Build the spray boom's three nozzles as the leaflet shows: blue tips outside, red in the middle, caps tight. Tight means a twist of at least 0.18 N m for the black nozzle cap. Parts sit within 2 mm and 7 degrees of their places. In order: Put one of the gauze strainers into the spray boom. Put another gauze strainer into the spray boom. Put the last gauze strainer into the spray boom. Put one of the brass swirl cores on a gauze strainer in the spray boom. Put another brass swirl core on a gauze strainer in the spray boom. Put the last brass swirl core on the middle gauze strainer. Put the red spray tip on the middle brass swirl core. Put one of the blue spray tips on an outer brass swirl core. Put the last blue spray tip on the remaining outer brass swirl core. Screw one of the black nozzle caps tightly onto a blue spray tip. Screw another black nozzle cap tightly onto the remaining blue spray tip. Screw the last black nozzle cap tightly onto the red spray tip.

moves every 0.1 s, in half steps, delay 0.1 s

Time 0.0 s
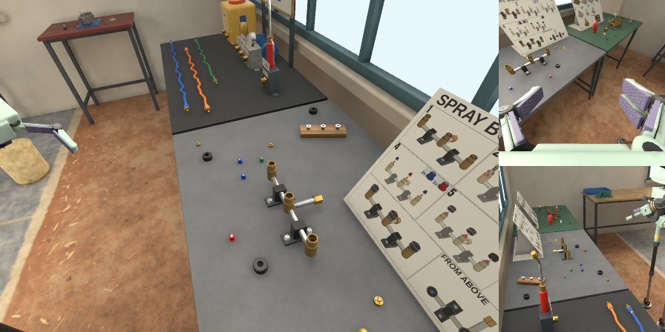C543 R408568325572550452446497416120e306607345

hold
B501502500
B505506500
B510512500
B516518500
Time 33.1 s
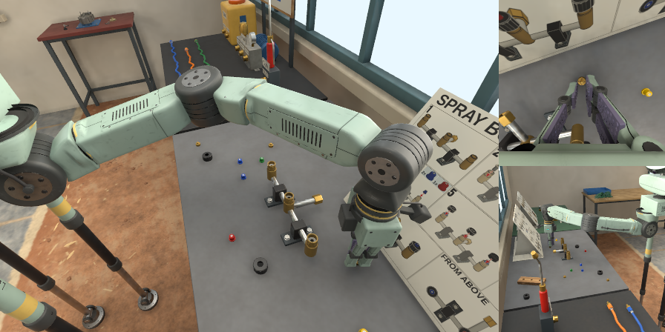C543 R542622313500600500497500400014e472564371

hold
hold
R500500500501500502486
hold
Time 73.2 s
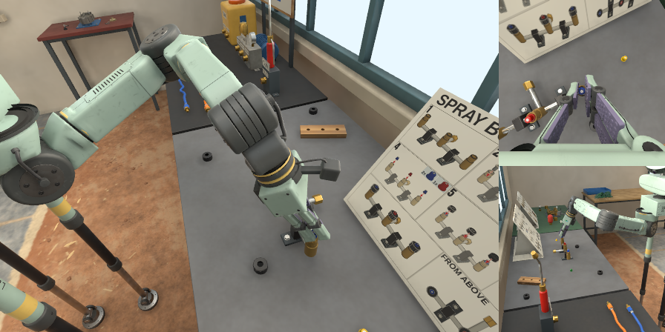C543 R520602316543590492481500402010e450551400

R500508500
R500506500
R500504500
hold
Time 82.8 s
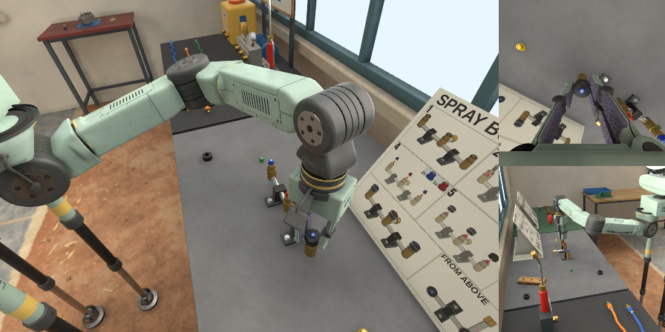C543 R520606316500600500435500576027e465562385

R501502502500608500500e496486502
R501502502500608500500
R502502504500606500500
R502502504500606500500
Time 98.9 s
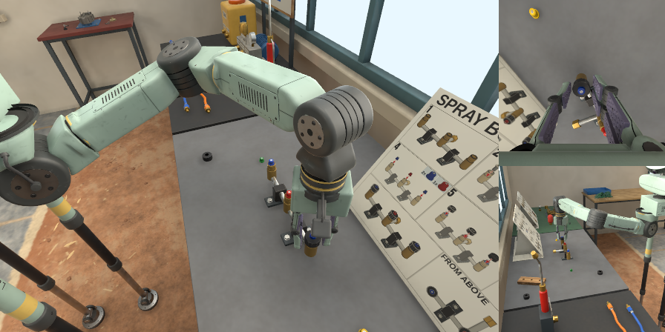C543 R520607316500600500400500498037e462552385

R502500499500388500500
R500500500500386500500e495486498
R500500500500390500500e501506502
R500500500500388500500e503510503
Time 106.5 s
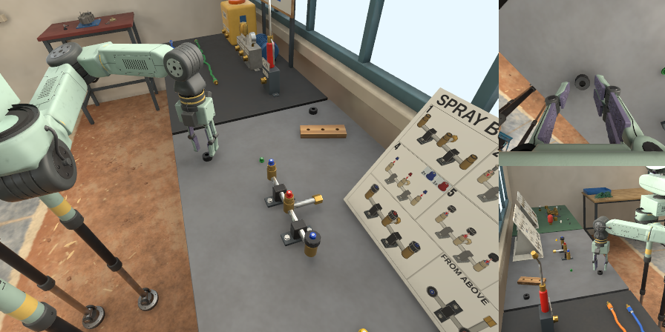C543 R457617399500600500596500471042e372564429

R500504500
R500518500
R502532499
R502532499
R500522500
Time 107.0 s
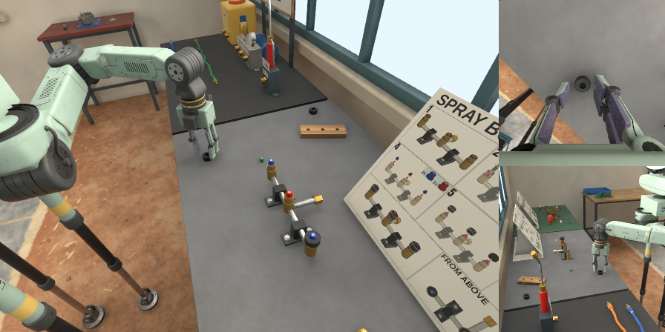C543 R458622399500600500596500471042e372566430

R500512500
R500504500
hold
hold
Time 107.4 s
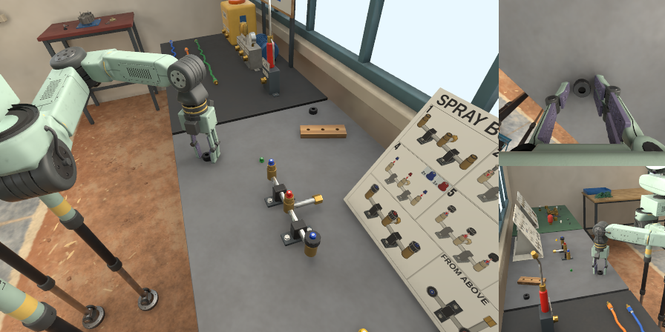C543 R457624399500600500596500471042e372567430

R500498500500498500460
R500500500500498500460
R500500500500500500460
hold
hold
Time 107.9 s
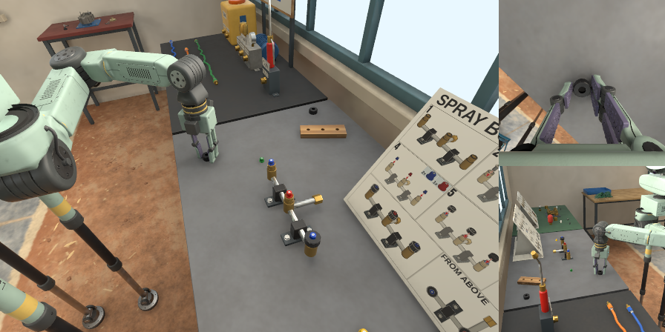C543 R457624399500600500596500472028e372566430

hold
hold
hold
hold
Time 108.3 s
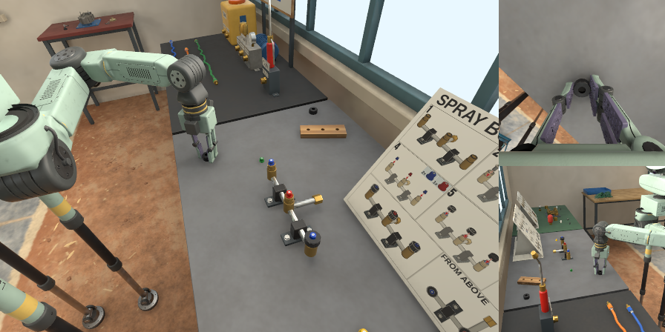C543 R457624399500600500596500472027e372566430

hold
R505480496500498500500e509496500
R515460489501492502500
R537448475503482501500
R561446460500472500500
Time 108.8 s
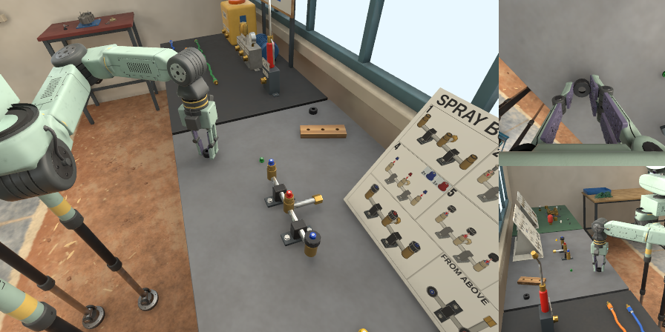C543 R461617397500600500597500478027e377563430

R576446450500468500500
R578450449500466500500
R578450449499466498500
R578450449499466498500
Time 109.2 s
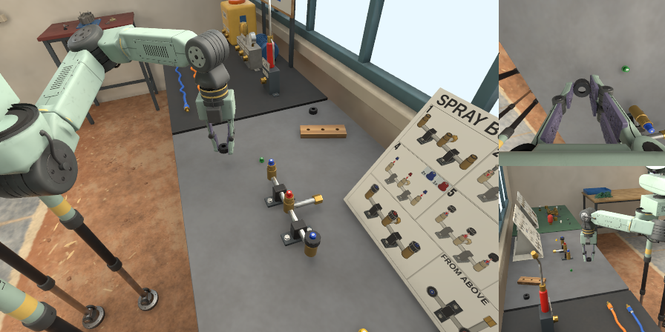C543 R477606386499600500600501502027e398552427

R577452447499468498500
R579454446500468500500
R579458446500468500500e587474460
R578466449501466497500e590502466
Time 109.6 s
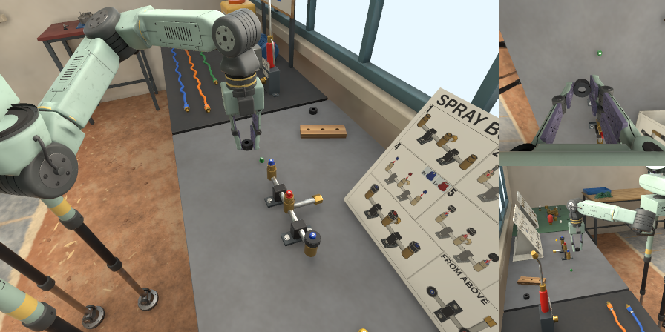C543 R494596375499600500597501526027e416544419

R564492457501470497500e574516475
R544520470499476498500
R522534486499484498500
R507532497500492500500
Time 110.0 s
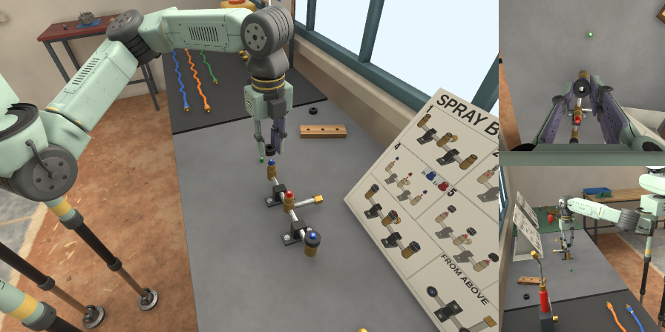C543 R504598368499600500590501543027e428546415

R500520500
hold
hold
R500500500
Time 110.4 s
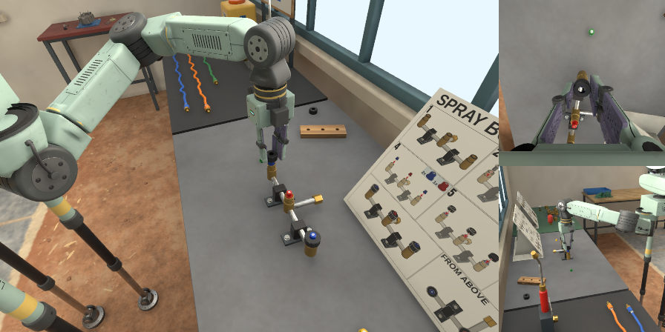C543 R504600368499600500590501544027e428547416

R500502500500498500500
R500510500500486500500
R500518500501476497500
R500522500501470497500
R501518502500472500500
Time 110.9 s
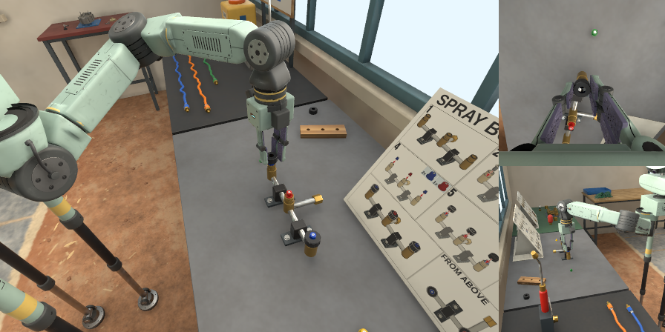C543 R504603368500600500584500554027e428547416

R501514502498482501500
R500510500
R500508500500498500500
R500506500
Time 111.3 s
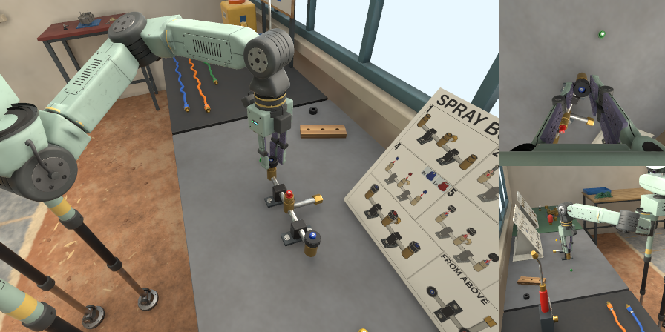C543 R504605368500600500577500563027e427547416

hold
hold
R500506500500544500500
R500506500500588500500
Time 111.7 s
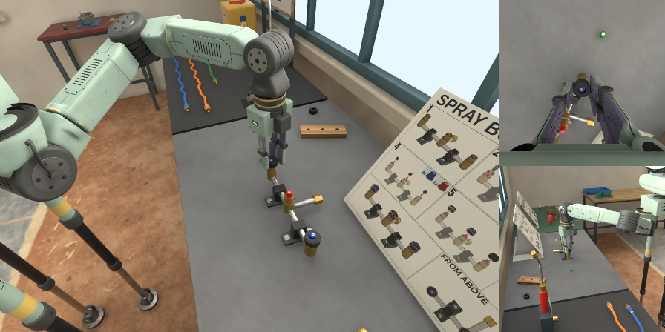C543 R504605368500600500579500561027e428548416

R500502500500606500500e508536509
R500502500500608500500
R500502500500608500500
R500502500500610500500
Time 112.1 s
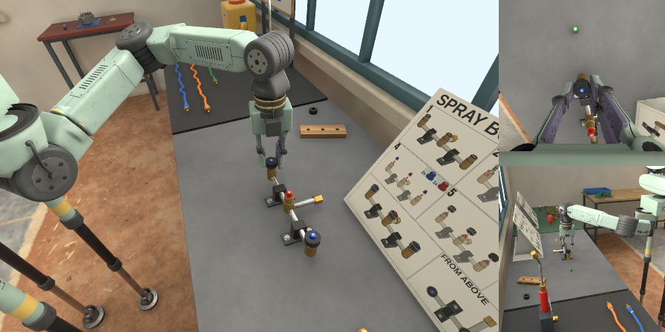C543 R504606368500600500600500491027e429555418

R500502500500608500500
R500502500500610500500
R500502500500608500500
R500502500500610500500e503510501
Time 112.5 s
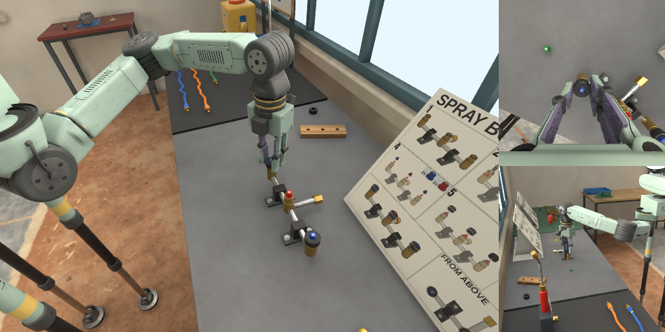C543 R504606368500600500564500423027e431559419

R500502500500610500500e498500501
R500502500500608500500
R500502500500608500500
R500502500500608500500e498498501
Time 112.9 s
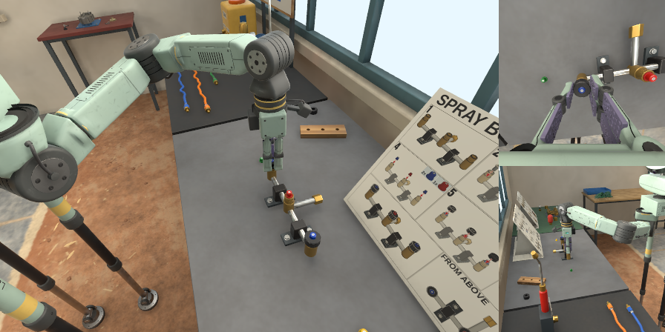C543 R504606368500600500491500400027e431561419

R500502500500608500500
R500502500500606500500
R500502500498606501500e498498501
R500502500500608500500e494488501
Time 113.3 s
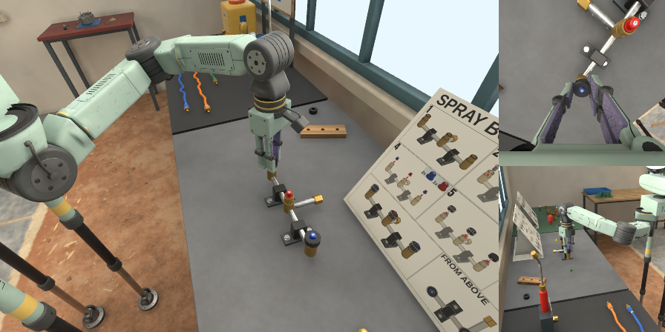C543 R504606368500600500424500435027e431561419

R500502500500608500500
R500502500500608500500
R500502500500606500500e499492498
R500502500500606500500
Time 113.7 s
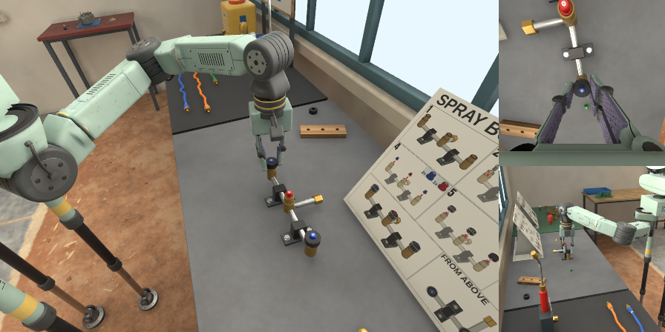C543 R504606368500600500400500508027e431561419

R500502500500606500500
R500502500500608500500e500500500
R500502500500608500500e498484496
R500502500500608500500
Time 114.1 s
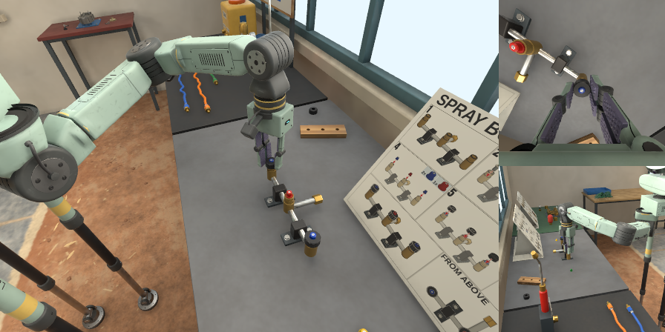C543 R504606368500600500435500576027e431560419

R500502500500608500500
R500502500500608500500
R500502500500606500500
R500502500500600500500
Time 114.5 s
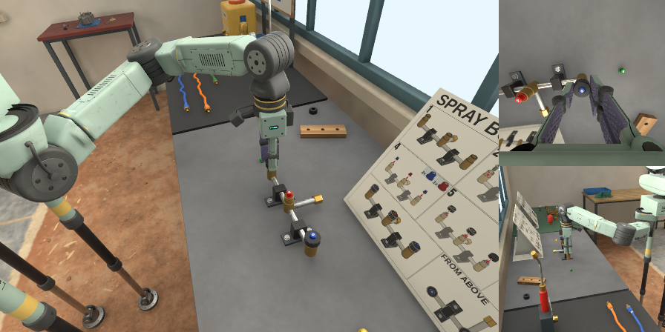C543 R504606368500600500506500600027e432564419

R500502500500566500500
hold
R500502500500504500500
hold
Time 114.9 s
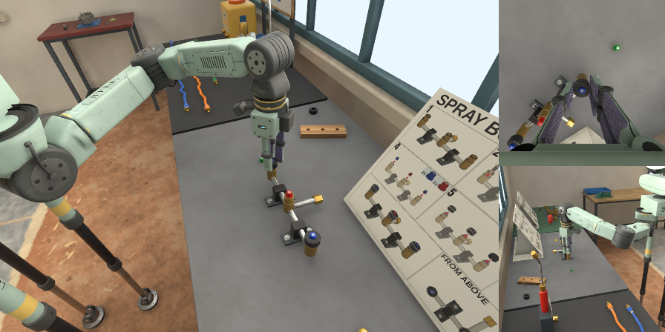C543 R504606368500600500544500590027e432565419

hold
R500502500500490500510
R500502500500476500500
R500502500500442500500
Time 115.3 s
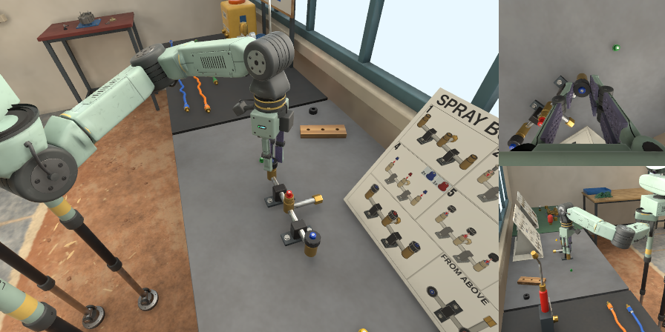C543 R504606368500600500540500591029e432565419

R500498500500408500500
R500498500500390500500
R501500502500386500500
R500500500500388500500
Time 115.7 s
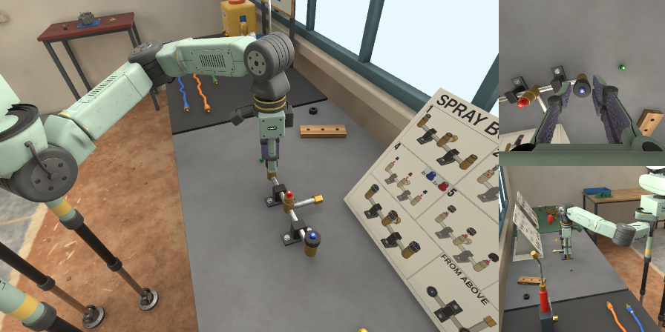C543 R504606368500600500476500597037e431561419

R500500500500388500500
R500498500500386500500
R500498500500386500500
R500500500500386500500
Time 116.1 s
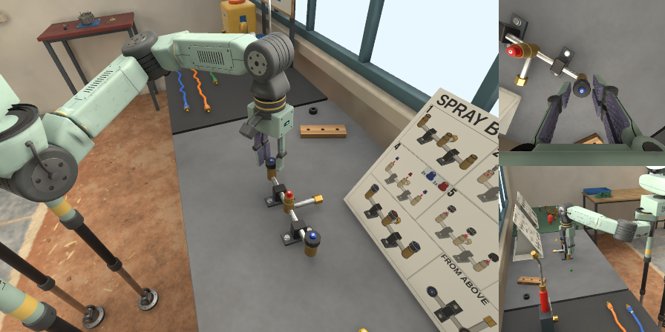C543 R504606368500600500412500548037e429555418

R500500500500390500500
R500500500500388500500
R500500500500386500500e494480496
R500500500500388500500e497494499
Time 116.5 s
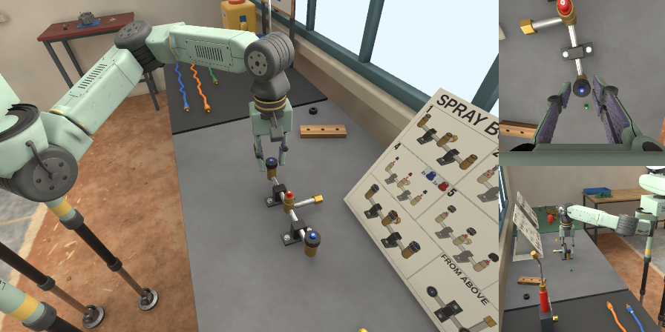C543 R504606368500600500405500469037e428550417

R500500500500388500500e497494499
R500500500500388500500e501506502
R500500500500386500500
R500500500500388500500e500500500
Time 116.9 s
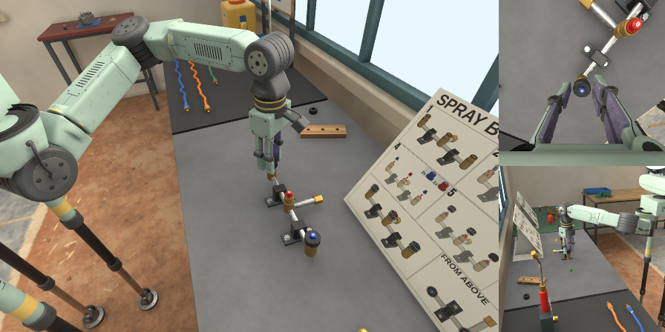C543 R504606368500600500458500409037e428550417

R500498500502390499500e501504502
R500500500500386500500
R500502500500388500500e500502500
R500500500500388500500e500502500
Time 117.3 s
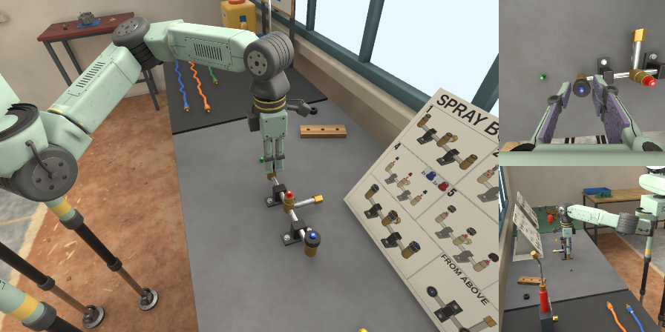C543 R504606369500600500537500407037e428549417

R500500500500386500500e501506502
R501498502500388500500e501502502
R500500500500388500500
R500500500500386500500e502502499
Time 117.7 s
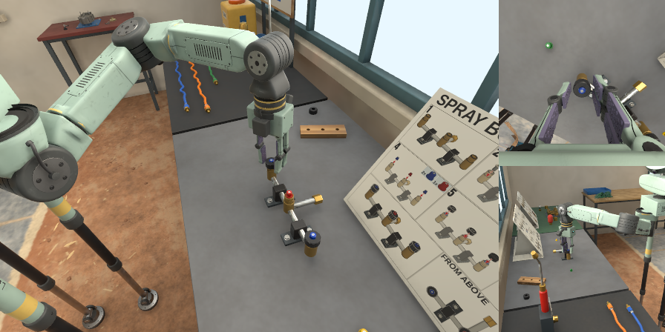C543 R504606368500600500593500464037e428549416

R500500500500388500500e500502500
R500502500500388500500
R500500500500396500500
R500498500500434500500
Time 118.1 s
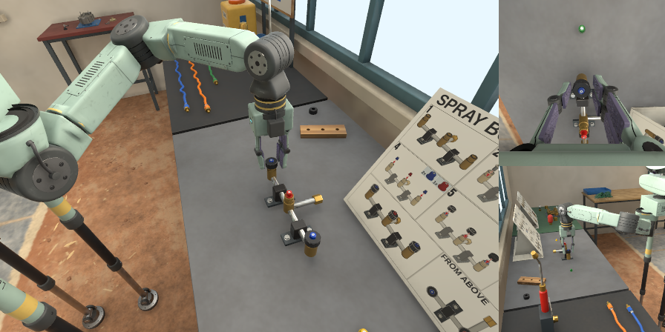C543 R504606368500600500590500543037e427546416

R500500500500474500500
hold
hold
R500500500500508500463e502510504
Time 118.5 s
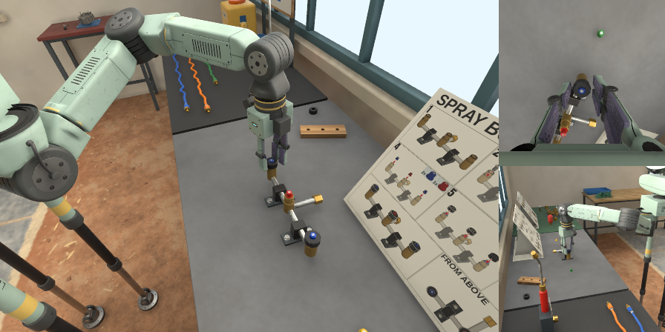C543 R504606368500600500580500560037e427545415

R500500500500522500500
R500500500500556500500
R500500500500590500500
R500500500500610500500
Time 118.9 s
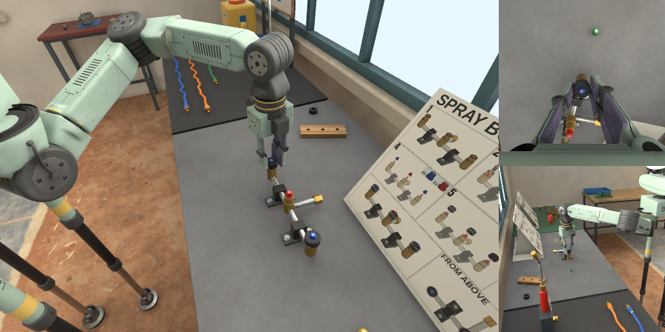C543 R504606368500600500594500535028e428549416

R500500500500612500500
R500500500500614500500
R500500500500614500500e509534507
R500500500500612500500
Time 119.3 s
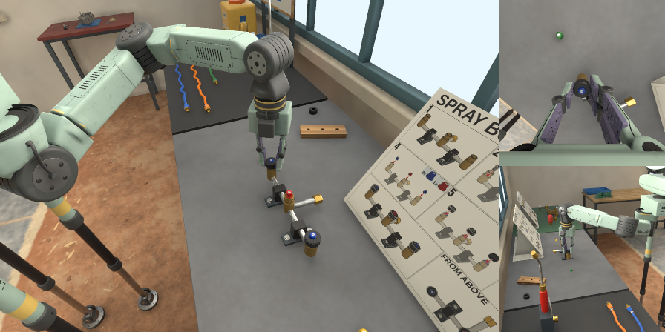C543 R504606369500600500590500456027e429555418

R500500500500610500500
R500500500500612500500
R500500500500612500500
R500500500500614500500e500500500
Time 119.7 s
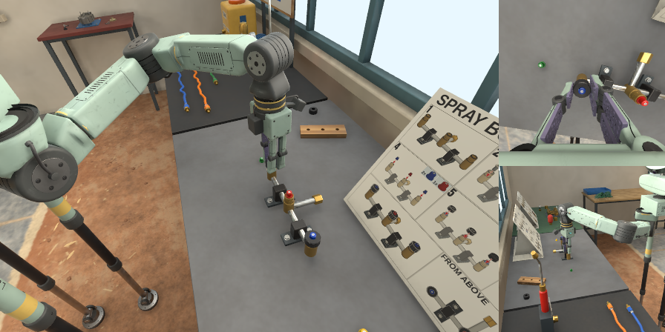C543 R505606368500600500530500405027e431561419

R500500500500614500500
R498500501500612500500
R498500501500614500500e500500500
R498500501500614500500e497488499
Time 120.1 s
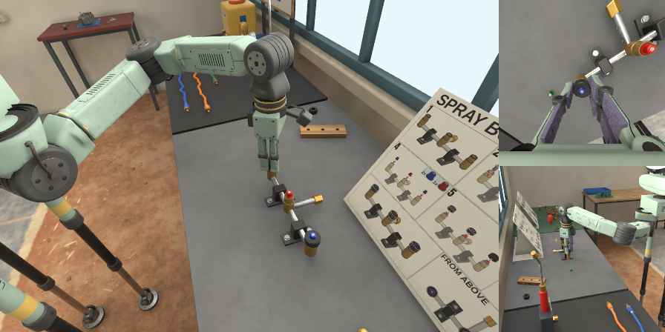C543 R505606368500600500450500413027e431561419

R498500501500612500500
R498500501500614500500e501510502
R498500501500612500500e497492499
R498500501500614500500
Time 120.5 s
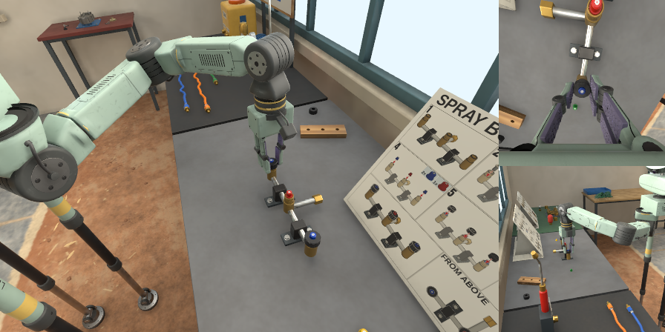C543 R504607368500600500403500478027e431561419

R501500502500612500500
R501500502500612500500e497492499
R501500502500612500500
R501500502500612500500
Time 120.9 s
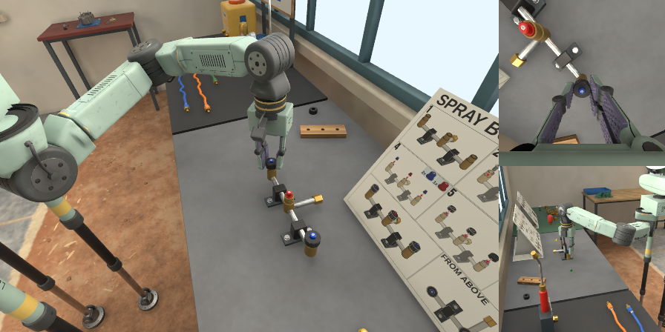C543 R504607368500600500417500556027e431561419

R501500502499612498500e498496501
R501500502499612498500e494486501
R501500502500612500500
R501500502500612500500
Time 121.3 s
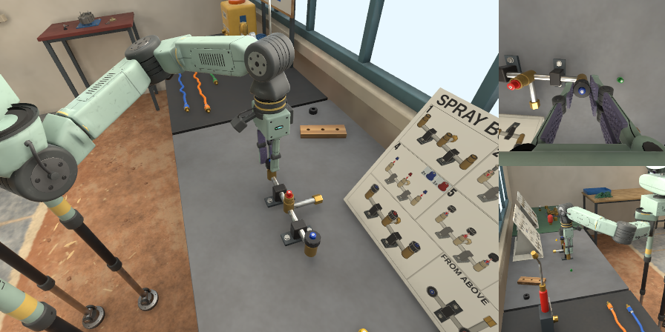C543 R504607368500600500484500599027e431561419

R500500500499604498500
R500500500499566498500
R500500500500528500500
hold
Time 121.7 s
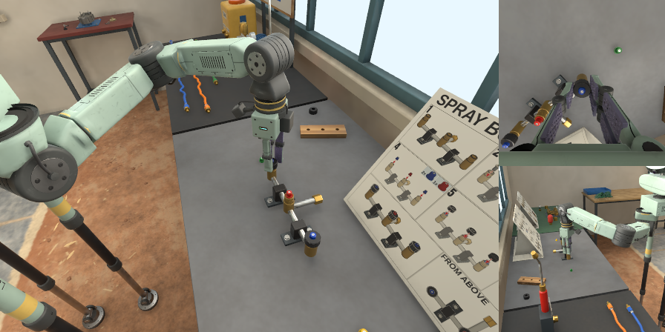C543 R504607368500600500542500591027e432564419

R500500500500500500500
R500500500500498500510
R500500500500492500500
R500500500500478500500
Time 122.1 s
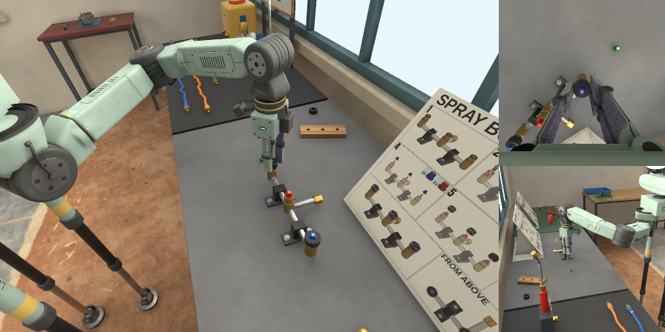C543 R504607368500600500542500591029e432564419

R500500500500442500500
R500498500500408500500
R500498500500392500500
R500500500500388500500
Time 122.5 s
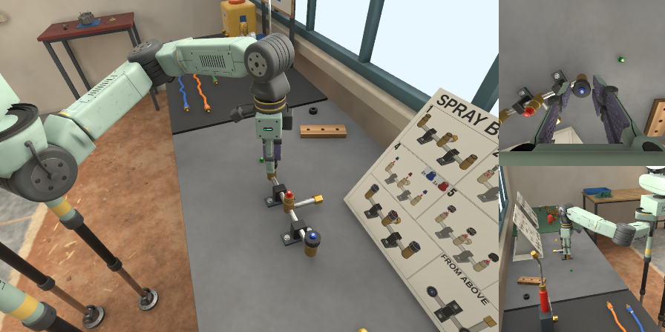C543 R504606368500600500496500600037e431561419

R501500502500386500500
R500500500500388500500e489466496
R500500500500386500500
R500500500500386500500
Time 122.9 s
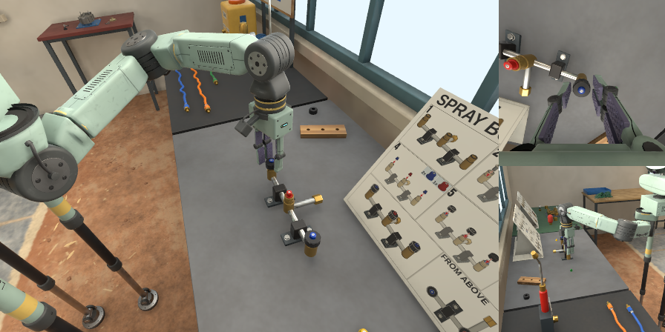C543 R504607369500600500424500565037e429554418

R500500500500388500500
R500498500500390500500
R500500500500390500500e496500502
R500500500499388498500
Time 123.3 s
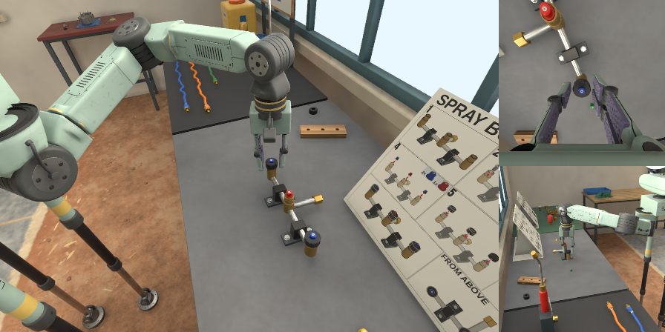C543 R504606368500600500401500490037e428550417

R500502500500386500500e499504503
R500498500500386500500e500500500
R502500499500388500500e500500500
R500500500500386500500e501506502
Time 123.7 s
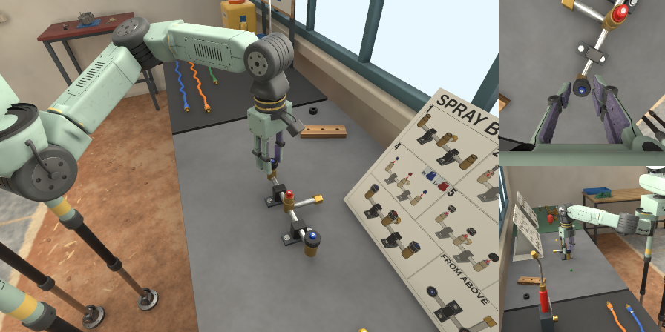C543 R504607368500600500441500419037e428550417

R500500500500390500500
R500500500500386500500e500500500
R500498500500388500500e504502498
R500500500500388500500
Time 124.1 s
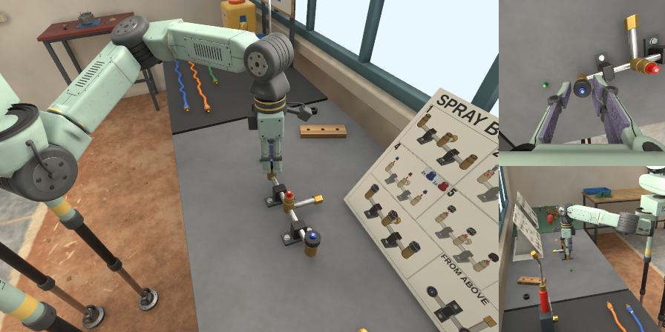C543 R504607368500600500518500402037e428550417

R500500500500388500500e502502499
R500500500500390500500e503504501
R500502500500388500500e503506501
R500500500500386500500e502502499
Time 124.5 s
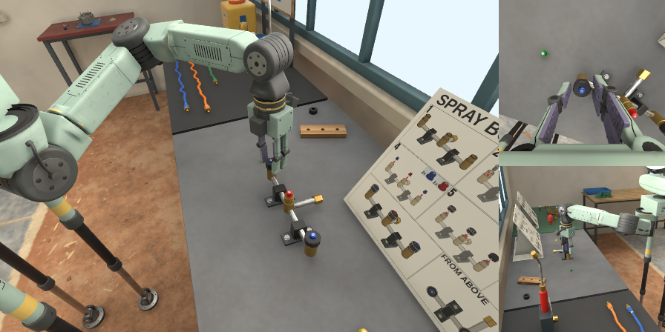C543 R505607369500600500584500445037e428550417

R499500498500386500500
R500500500500388500500e499494498
R500500500500388500500e501504502
R500500500500396500500
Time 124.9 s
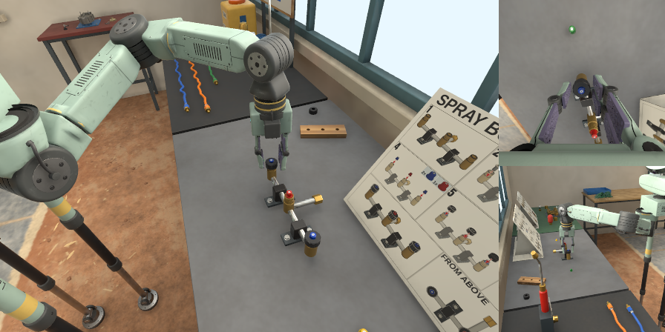C543 R504607368500600500597500524037e428549417

R500500500500432500500
hold
R501500502498496501500
hold
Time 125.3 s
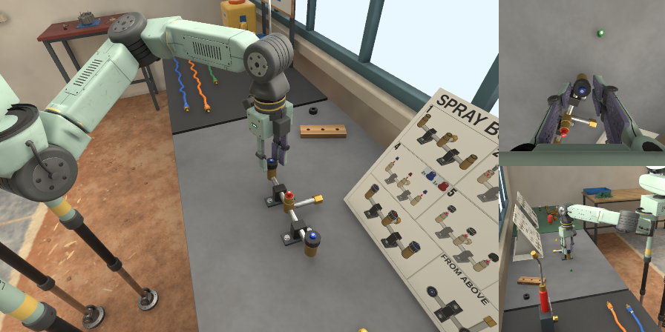C543 R504607368500600500580500560037e427547416

R500500500
R499500498502502499463
R500500500502508499500
R500500500500522500500
